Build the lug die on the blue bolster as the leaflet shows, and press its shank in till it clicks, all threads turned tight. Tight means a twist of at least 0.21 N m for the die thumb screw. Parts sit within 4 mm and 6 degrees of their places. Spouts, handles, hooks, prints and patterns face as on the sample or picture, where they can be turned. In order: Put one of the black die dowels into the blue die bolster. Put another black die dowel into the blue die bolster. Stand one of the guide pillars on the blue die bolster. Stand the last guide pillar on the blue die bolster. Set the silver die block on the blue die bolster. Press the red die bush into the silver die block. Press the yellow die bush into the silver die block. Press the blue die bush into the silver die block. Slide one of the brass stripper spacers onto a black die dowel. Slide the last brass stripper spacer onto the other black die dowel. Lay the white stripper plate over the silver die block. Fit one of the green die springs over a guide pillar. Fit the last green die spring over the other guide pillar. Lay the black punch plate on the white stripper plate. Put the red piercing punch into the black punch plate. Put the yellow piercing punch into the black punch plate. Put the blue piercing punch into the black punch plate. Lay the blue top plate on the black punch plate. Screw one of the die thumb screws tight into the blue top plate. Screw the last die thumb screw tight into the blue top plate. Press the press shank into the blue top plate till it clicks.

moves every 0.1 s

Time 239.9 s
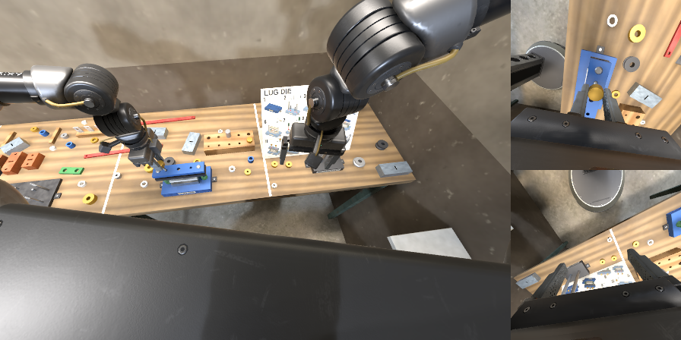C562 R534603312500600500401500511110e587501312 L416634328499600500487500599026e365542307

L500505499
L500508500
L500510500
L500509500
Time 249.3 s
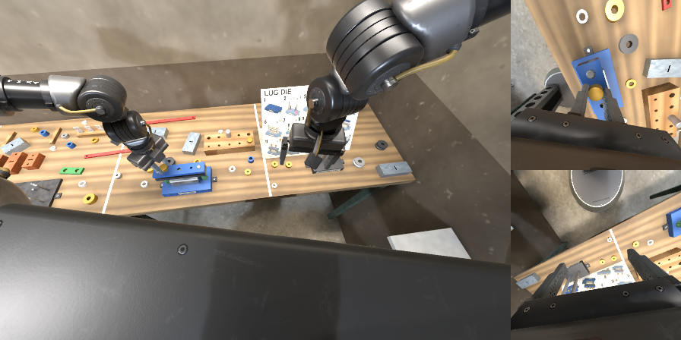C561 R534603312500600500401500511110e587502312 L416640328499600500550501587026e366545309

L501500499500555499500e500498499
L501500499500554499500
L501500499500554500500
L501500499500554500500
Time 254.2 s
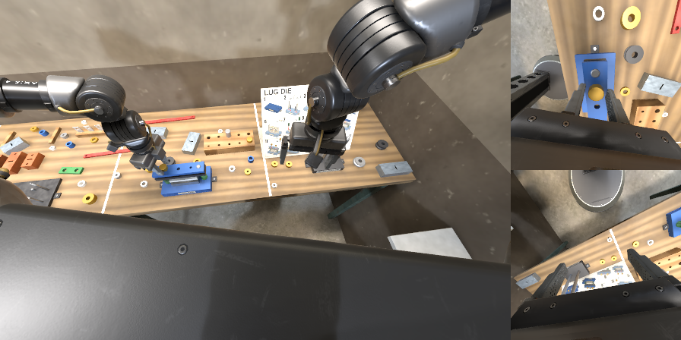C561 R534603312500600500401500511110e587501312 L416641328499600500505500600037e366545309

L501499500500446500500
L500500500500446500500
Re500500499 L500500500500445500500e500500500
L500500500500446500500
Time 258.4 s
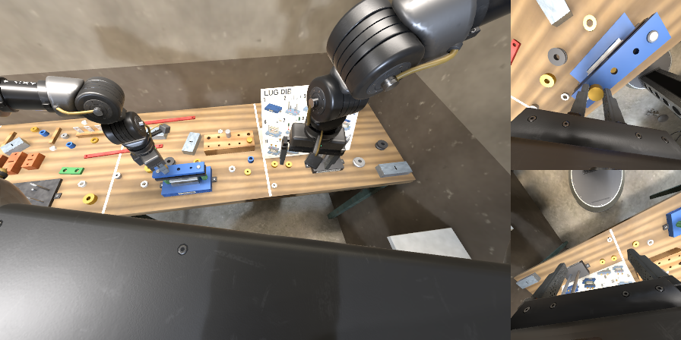C561 R534603312500600500401500511110e587501312 L416641328501600501563500423026e366544308

L500500499500554500500e500498500
L500500499500555500500
L500500499500555500500
L500500500500555500500
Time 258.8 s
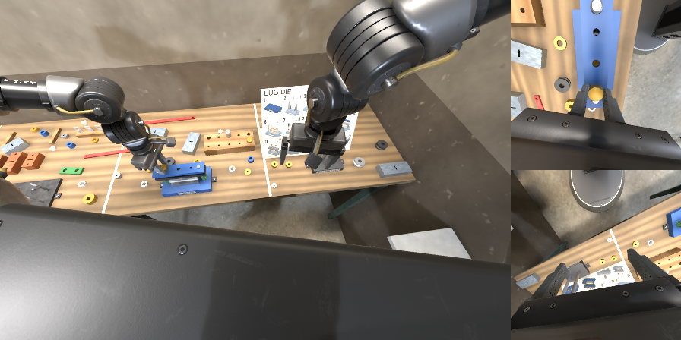C561 R534603312500600500401500511110e587501312 L416641328501600500482500402026e366543308

L500500499500554500500e501498501
L500500500500554500500
L500500500500543500500
L500500500500523500500
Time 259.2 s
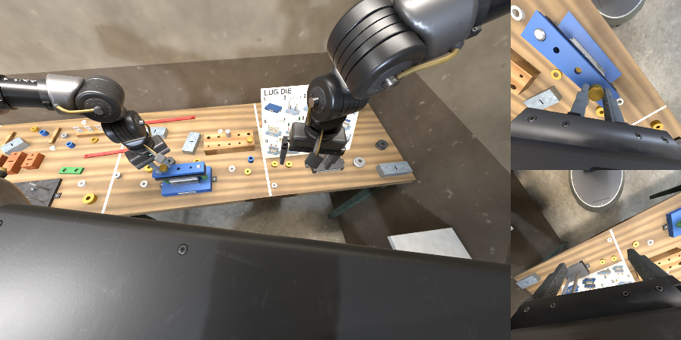C561 R534603312500600500401500511110e587501312 L416641328501600499422500438026e366543309

hold
hold
hold
L500500500500500500511
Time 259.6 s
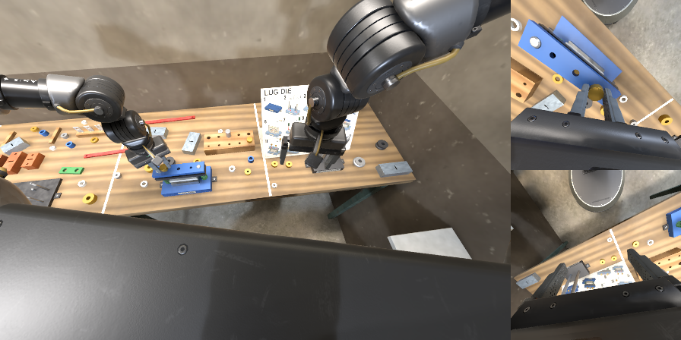C561 R534603312500600500401500511110e587501312 L416641328501600499418500443026e366543309

hold
hold
hold
L500499499500487500500e500497500
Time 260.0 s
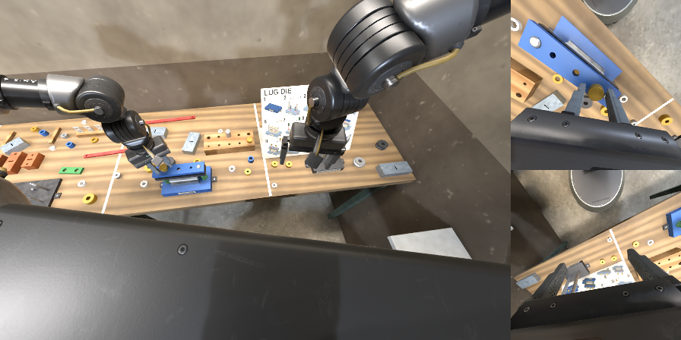C561 R534603312500600500401500511110e587501312 L416641328501600499419500442037e366543309

L500499499500465500500
L501500500500449500500
L500500500500443500500
L500500500500442500500e499500499
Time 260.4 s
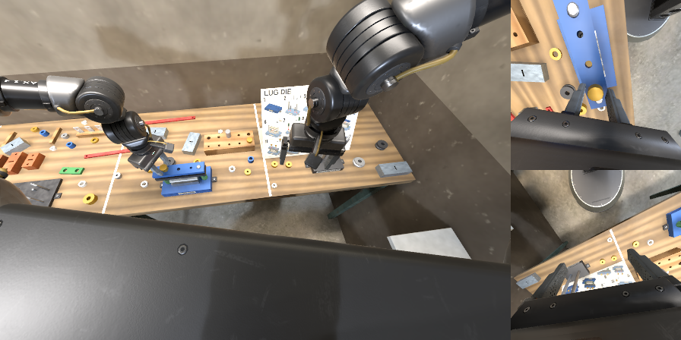C561 R534603312500600500401500511110e587501312 L416641328501600500477500403037e366544309

L500500501500442500500
L500500501500442500500
L500500500500442500500
L500499500500441500500e499499499
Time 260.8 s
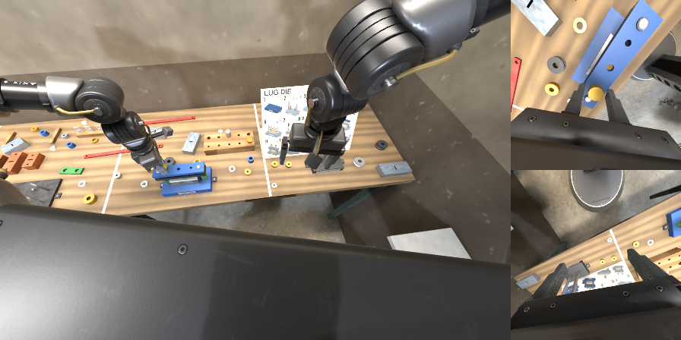C561 R534603312500600500401500511110e587501312 L416641328501600500555500417037e365544308

L500500499500442500500
L500500500500442501500
L500500500500442501500
L500500500500442500500e501499501
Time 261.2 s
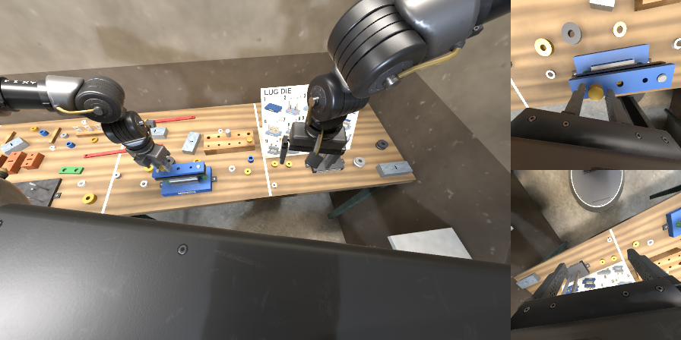C561 R534603312500600500401500511110e587501312 L416640328500600501597500475037e366544309

L500500500500442500500
L500499500500442500500
L500500500500442500500
Re499500500 L500500500500441500500e501500501
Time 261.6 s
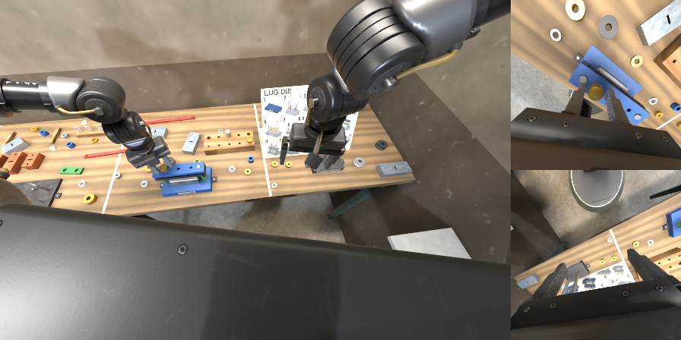C561 R534603312500600500401500511110e587501312 L416641328500600500579500562037e366545308

L500500500500441500500
L500499500500442500500
L500500499500442501500
L500500499500442500500e502499501
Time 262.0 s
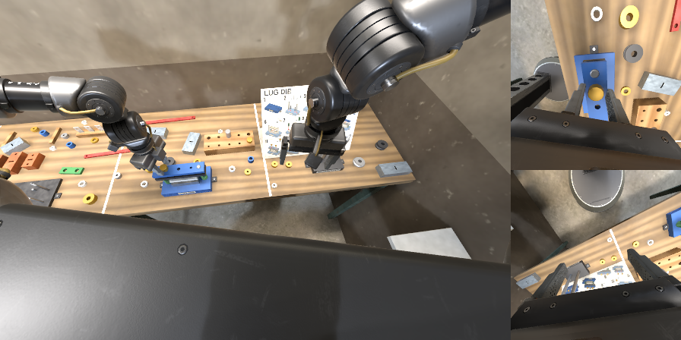C561 R534603312500600500401500511110e587501312 L416641328499600500507500600037e366546309

L501500500500442500500
L500500500500441500500
L500500500500442500500
L500500499500442500500e499501498
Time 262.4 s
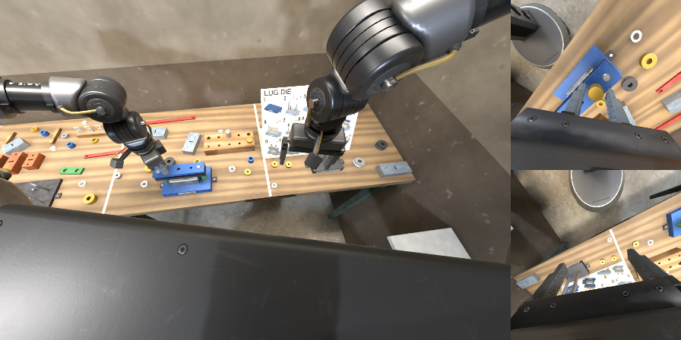C561 R534603312500600500401500511110e586501312 L416641328499600499431500573037e366546309

L500500499500442500500
L501499500500442500500
L501499500500443500500e499500499
L500500500500455500500
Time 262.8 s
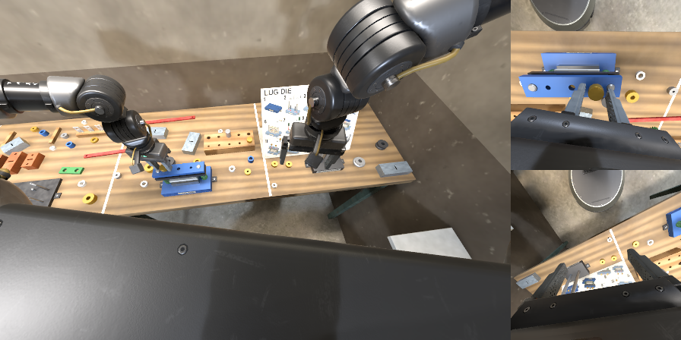C561 R534603312500600500401500511110e587501312 L416641328500600499400500500037e366546308

L500500500500476500500
hold
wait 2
L500500500500500500463
hold
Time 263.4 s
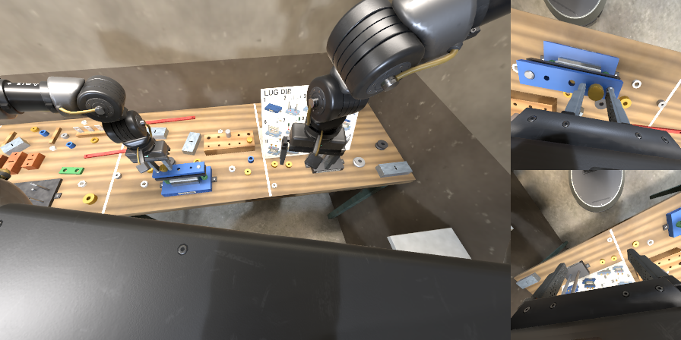C561 R534603312500600500401500511110e587501312 L416641328500600499401500488037e365546308

hold
hold
hold
hold
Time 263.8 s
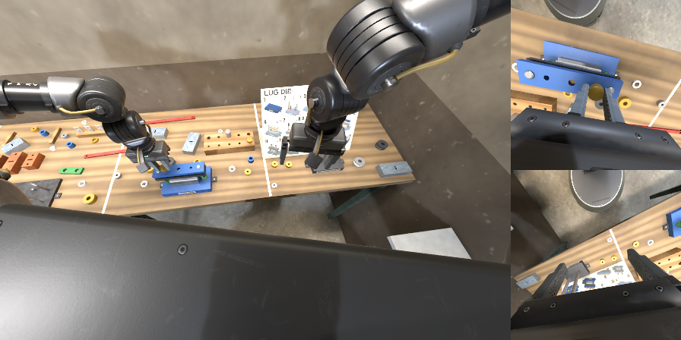C561 R534603312500600500401500511110e587501312 L416641328500600499401500488026e365546308

L500500499500512500500
L500500499500533500500
L500500499500548500500e500496501
L500500499500553500500
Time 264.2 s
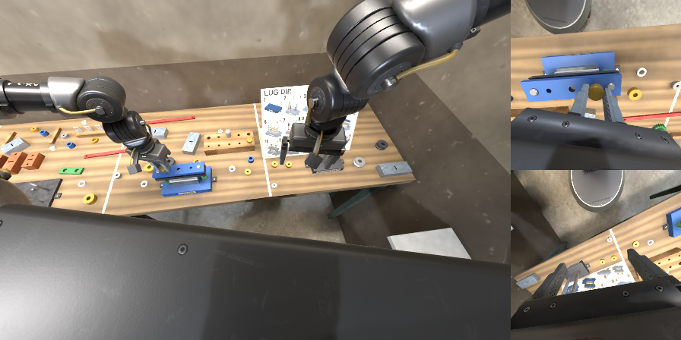C562 R534603312500600500401500511110e587501312 L416641328500600499403500526026e366546308

L500500499500554500500
L500500500500554500500
L500500500500555500500
L500500500500555500500e501497501
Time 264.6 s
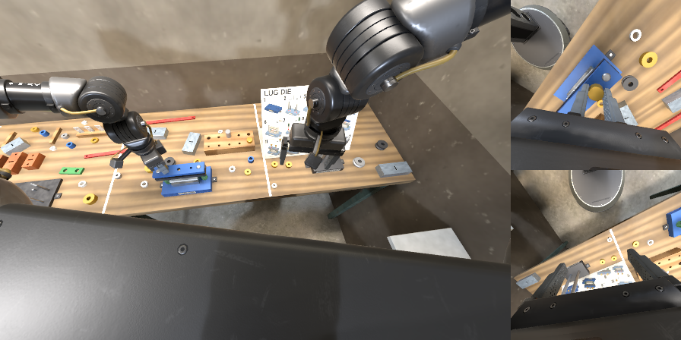C561 R534603312500600500401500511110e587501312 L416641328499600500449500586026e366546309

L500500500500554500500
L500500500500554500500
L500500500500555500500
L500500500500554500500e501496501
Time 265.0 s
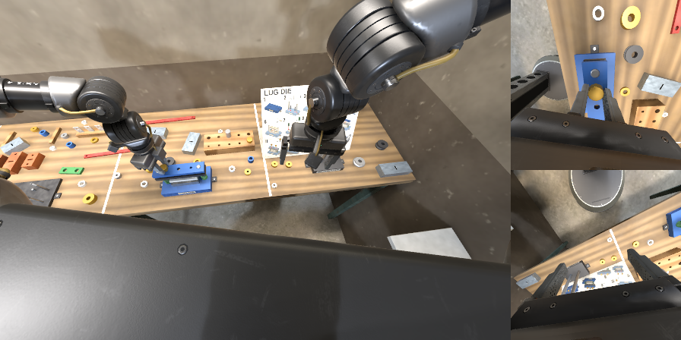C561 R534603312500600500401500511110e587501312 L416641328499600500524500597026e366545309

L500500500500554500500
L500500500500554500500
L500500500500554500500
L500500500500554500500
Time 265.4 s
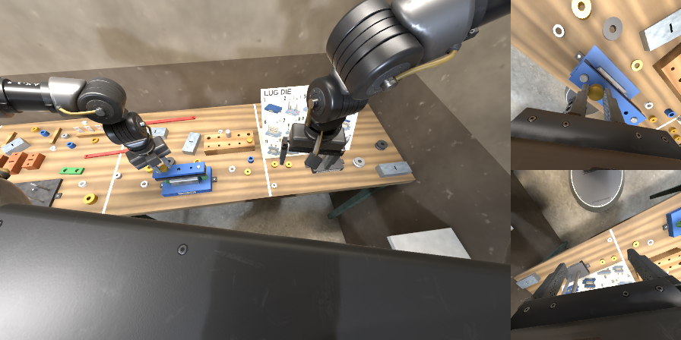C561 R534604312500600500401500511110e587502312 L416641328500600501585500553026e366545309

L500500500500555500500e500496500
L500500500500555500500
L500500500500554500500
L500500500500554500500
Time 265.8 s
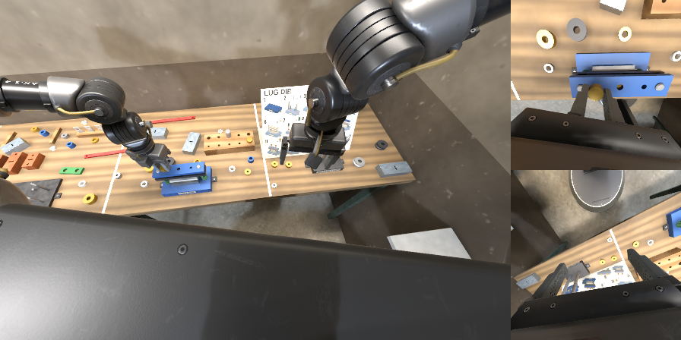C561 R534603312500600500401500511110e587501312 L416641328500600501598500479026e366544309

L500500500500555500500
L500500500500554500500e500498500
L500500500500554500500
L500500500500554500500
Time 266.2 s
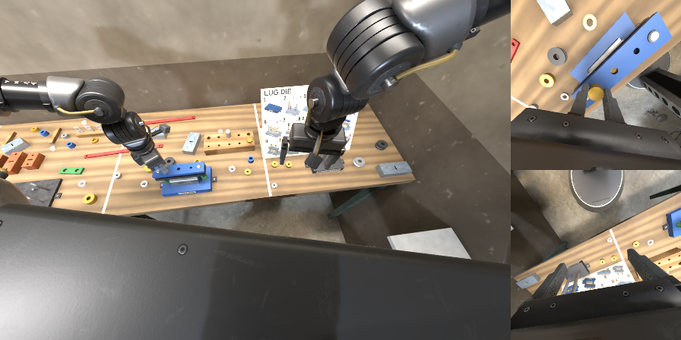C561 R534603312500600500401500511110e587501312 L416641328501600500556500417026e366544308

L500500500500555500500e501497501
L500500500500555500500
L500500499500554500500
L500500499500554500500
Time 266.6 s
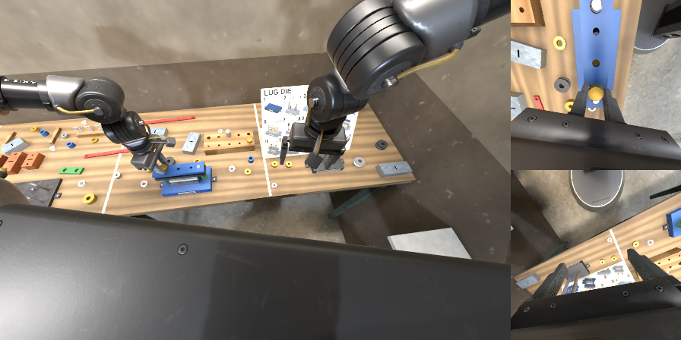C561 R534603312500600500401500511110e587501312 L416641328501600500482500402026e366543309

L500500499500554500500e501498501
L500500499500555500500
L500500499500544500500
L500500500500522500500
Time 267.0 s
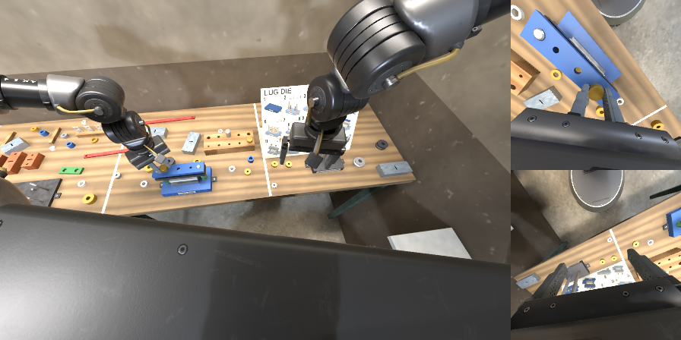C561 R534603312500600500401500511110e587501312 L416641328500600499421500438026e366543309

hold
hold
L500500499500500500511
hold
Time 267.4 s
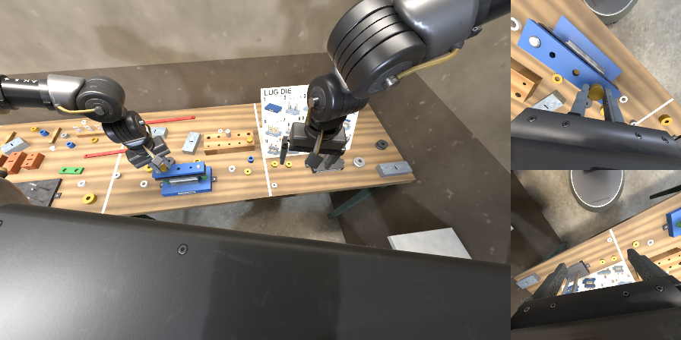C561 R534603312500600500401500511110e587501312 L416641328500600499418500443026e366543309

hold
hold
L501499500500497500500
L501499501500479500500
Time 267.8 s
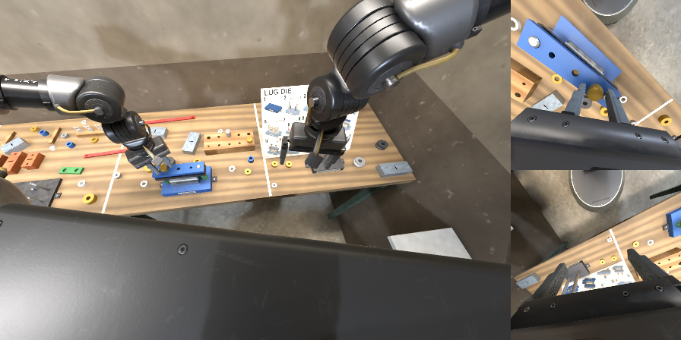C561 R534603312500600500401500511110e587501312 L416641328500600499419500442037e366543309

L500500501500459500500e500499500
L500500500500448500500
L500500500500446500500
L500500499500446500500
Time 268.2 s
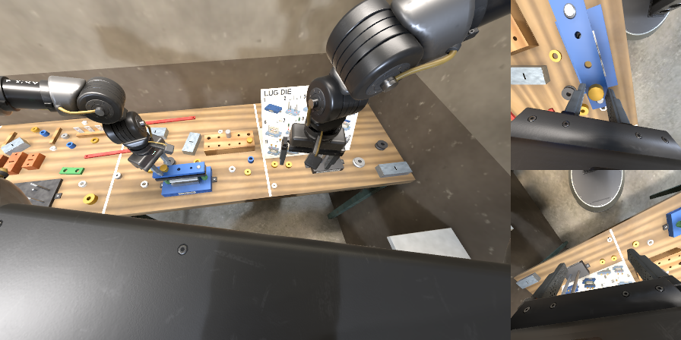C561 R534604312500600500401500511110e587502312 L416641328501600499471500404037e366544309

L500500500500447500500e499500499
L500500500500446500500
L500500501500445500500
L500499500501446500500
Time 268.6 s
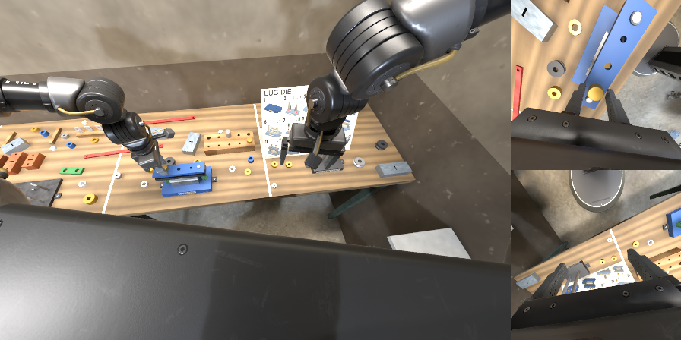C561 R534603312500600500401500511110e587501312 L416641328501600500537500407037e366544308

L500500500500447500500e502500501
L500500500500446500500
L500500500500446500500
L500499500500446500500
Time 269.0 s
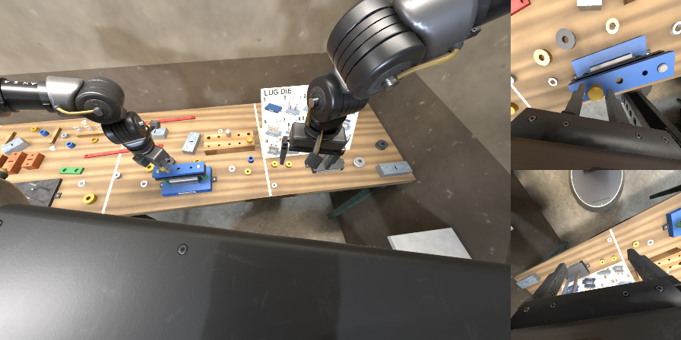C561 R534603312500600500401500511110e587501312 L416641328501600501591500459037e366544308

L500500500500447500500e501499501
L500500500500446500500
L500500500500446500500
L500499499500445500500
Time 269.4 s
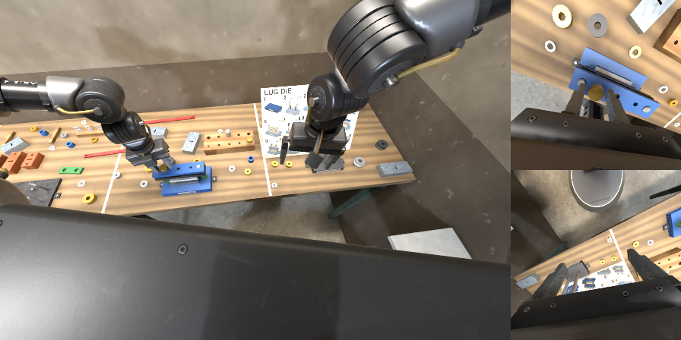C561 R534603312500600500401500511110e587501312 L416641328500600501591500542037e366544308

Re500500501 L500500499500446500500e502499502
L500500499499446500500
L500500500499447500500
L500500500500446500500
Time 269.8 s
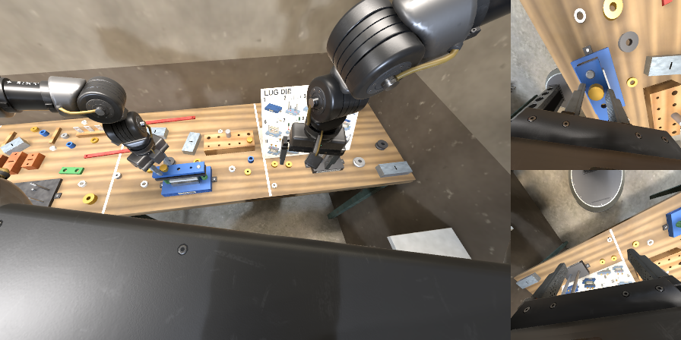C561 R534603312500600500401500511110e587501312 L416641328499600500536500593037e366545309

L500500500500446501500
L500500500500447500500e502499501
L500500500500450500500
L500499500500468500500
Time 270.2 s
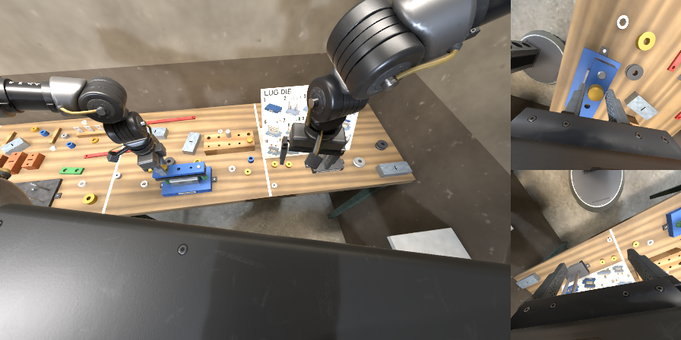C561 R534603312500600500401500511110e587501312 L416641328499600500463500593037e366545309

L501500500500487500500
hold
L500500499500500500500
hold
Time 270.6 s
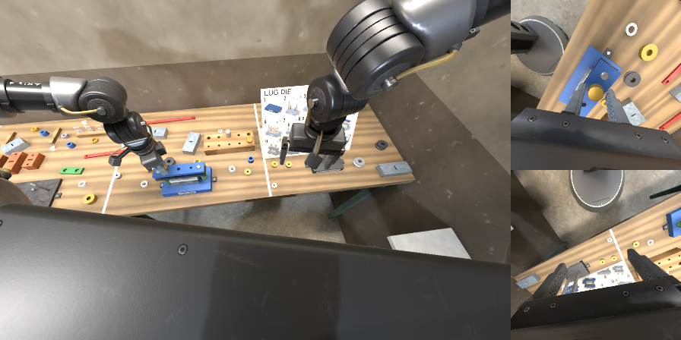C561 R534603312500600500401500511110e587501312 L416641328499600499452500588037e366546309

hold
L500500500500500500463
hold
hold
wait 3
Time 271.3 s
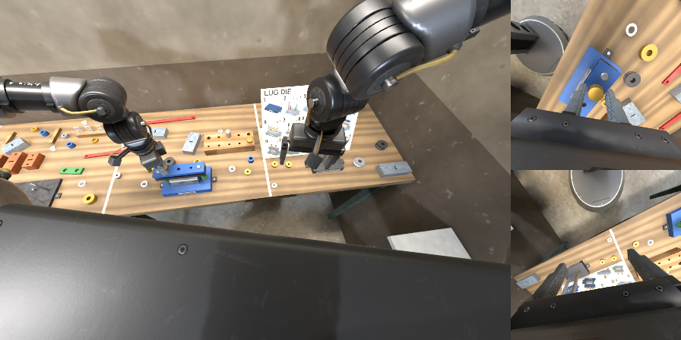C561 R534603312500600500401500511110e587501312 L416641328499600499452500588036e366546309

hold
hold
L500499500500512500500
L500499500500532500500
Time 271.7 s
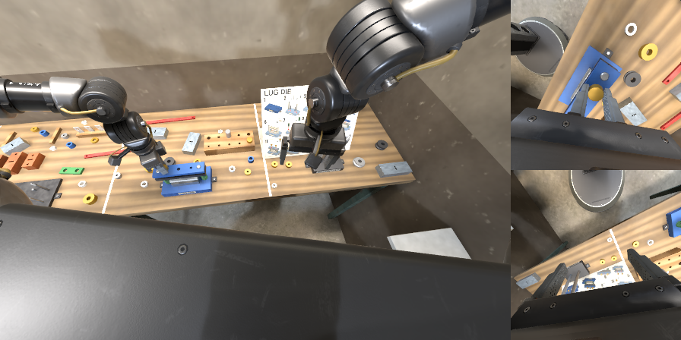C561 R534603312500600500401500511110e587501312 L416641328499600499457500590026e366546309

L500499500500548500500
L500499500500554500500e501496501
L500499500500555500500
L501499500500555500500
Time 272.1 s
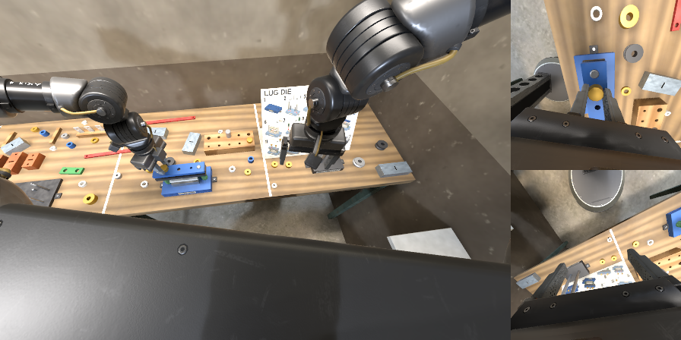C561 R534603312500600500401500511110e587502312 L416642328499600500527500596026e366545309

L501499500500554500500
L500499500500555500500e499498499
L500499500500554500500
L500499499500555500500
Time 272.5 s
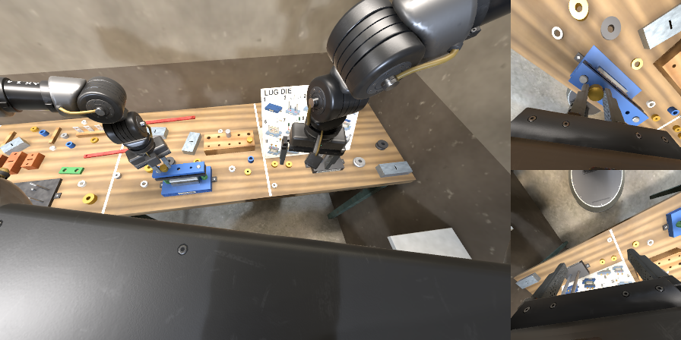C561 R534603312500600500401500511110e587501312 L416641328499600501582500558026e366545309

L500499499500554500500e499498499
L500499499500555500500
L500499499500555500500
L500499499500554500500e500496500
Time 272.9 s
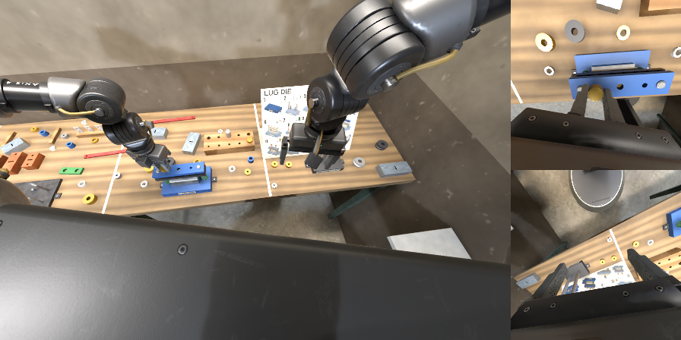C562 R534603312500600500401500511110e587501312 L416641328500600501597500474026e366545308

L500499499500554500500
L500499500500555500500
L500499499500555500500
L500499499500554500500
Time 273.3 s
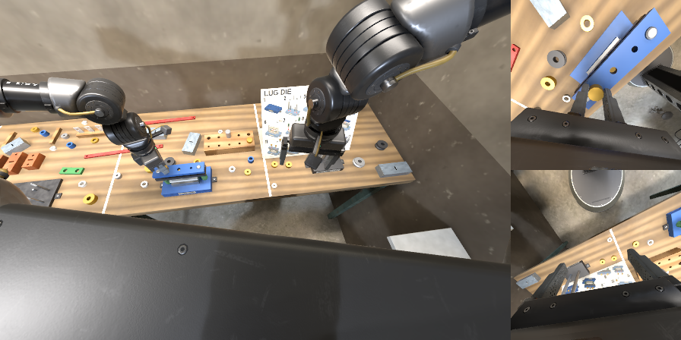C561 R534604312500600500401500511110e587502312 L416642328501600501551500414026e366544308

L500499500500543500500e500497500
L499499500500523500500
hold
hold
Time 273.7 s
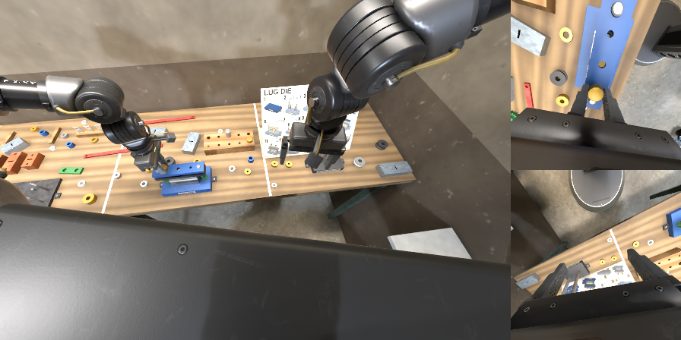C561 R534603312500600500401500511110e587501312 L416641328501600500514500401026e365543308

hold
L499499500500500500516
hold
hold
L500500500500499500500
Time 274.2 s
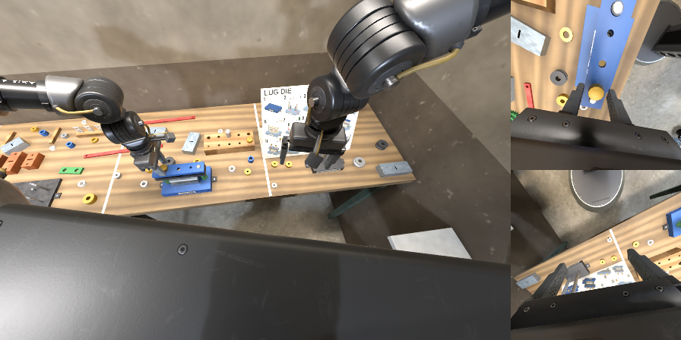C561 R534603312500600500401500511110e587501312 L416641328501600500514500401042e366543308

L501499500
L501494500
L502487500500499500500
L508483504500493500500
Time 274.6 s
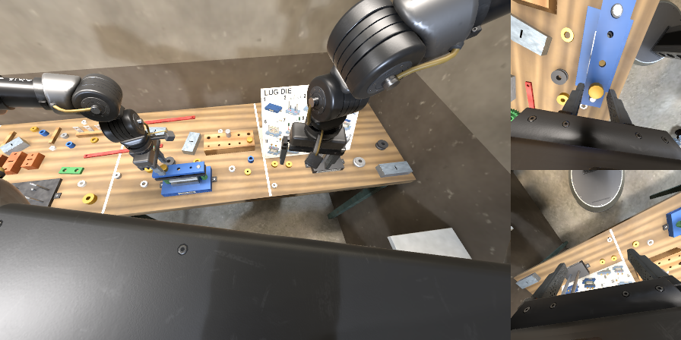C561 R534603312500600500401500511110e587501312 L416639328501600500515500401042e365542308

L515482509500485500500
L522489514500475500500
L526497517499467500500
L527504517499464500500e526499524
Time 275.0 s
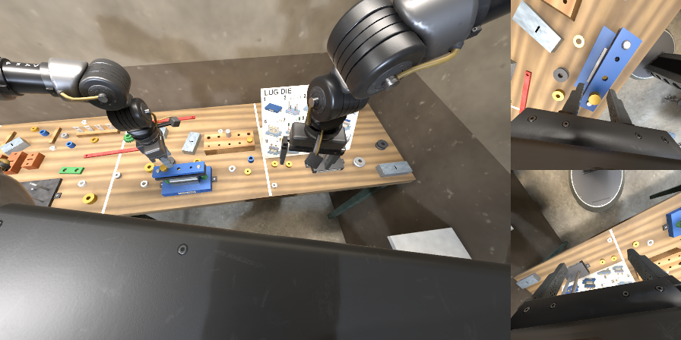C561 R534603312500600500401500511110e587501312 L424634334501600500546500411042e372539315

L527506516499464500500
L526507516500464499500
L527507517500463499500
L526507516500463500500
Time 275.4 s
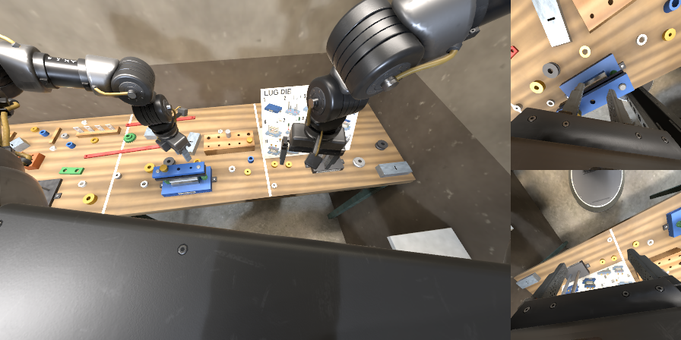C561 R534603312500600500401500511110e587501312 L435637340502600500584498446042e382541323

L527508517500463500500
L527508517500463499500e526507515
L527508517500463499500
L526507516500464500500
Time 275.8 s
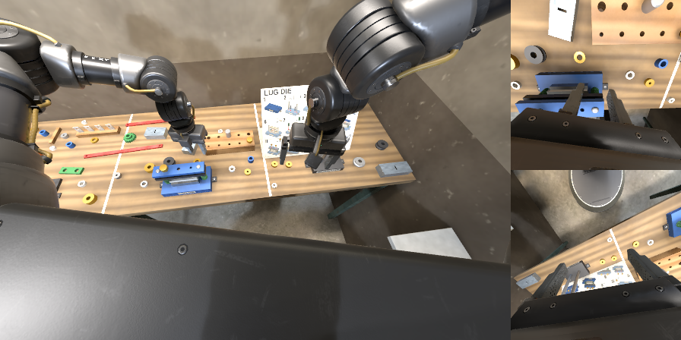C561 R534603312500600500401500511110e587501312 L446640348502600500600498496042e393544330

L526507516499464500500
L526507516499464499500
L527507516500463499500
L526508516500463500500
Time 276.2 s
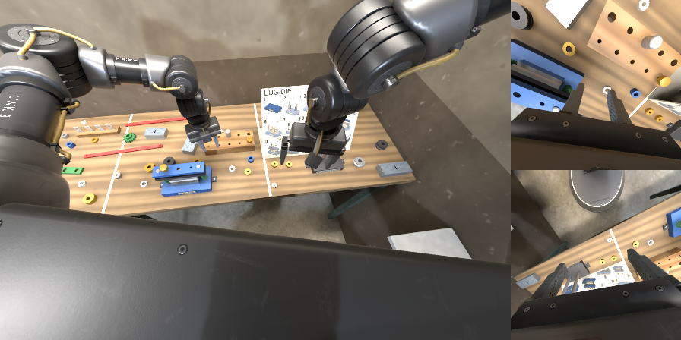C561 R534603312500600500401500511110e587501312 L457643354503600500589498546042e404549335

L526508516499464500500
L526508516499464499500e528509508
L527507517500463499500
L527507517500463500500
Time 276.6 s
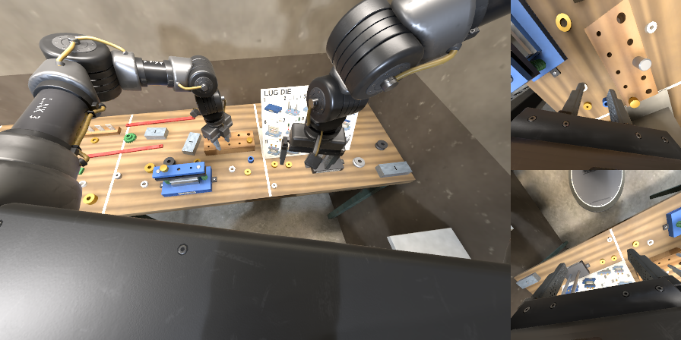C561 R534604312500600500401500511110e587502312 L468647361503600500554498584042e415554338

L526508516499464500500
L526508516499463499500
L527508517499464499500
L531509519499472500500
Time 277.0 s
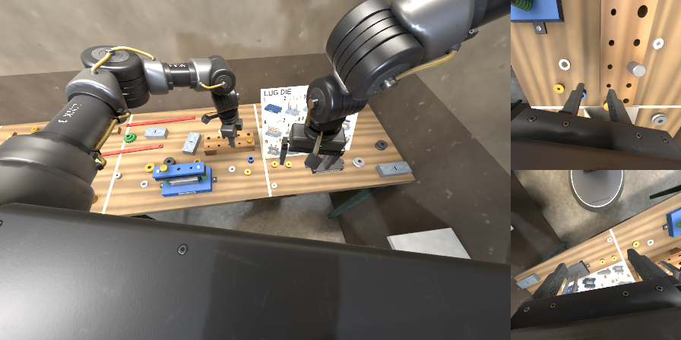C561 R534604312500600500401500511110e586502312 L479650368504600500505500600042e428560340

L535511521500481500500e551503502
L533517520501490500500e551504499
L527521518501497500500
L515521509
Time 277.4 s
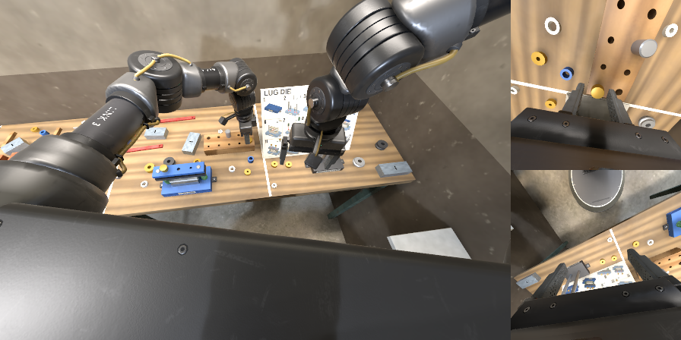C561 R534603312500600500401500511110e586501312 L491657376503600500486500599042e448563339

L505517503
L498510501
hold
hold
